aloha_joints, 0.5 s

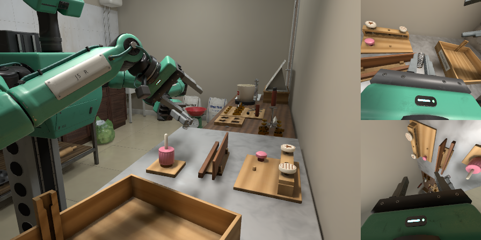R joints 78 51 -59 119 72 -63 -36, 615 -133 1082, 60 54 -59, -70 0 -71, 70. L joints 77 37 -86 129 13 -62 -95, 576 -2 982, 80 -51 -33, -49 -86 16, 18. Torso joints 548. Base. Camera 787 -778 1206, -28 92 -26, 96 29 0
[1.350, 0.644, -1.510, 2.244, 0.227, -1.074, -1.656, 0.16, 1.364, 0.888, -1.027, 2.071, 1.253, -1.104, -0.637, 0.64, 0.548, 0.000, 0.000, 0.000]

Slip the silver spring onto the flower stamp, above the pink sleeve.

[1.129, 0.723, -1.554, 2.377, -0.385, -0.898, -1.636, 0.13, 1.363, 0.888, -1.027, 2.071, 1.252, -1.104, -0.637, 0.64, 0.548, 0.000, 0.000, 0.000]
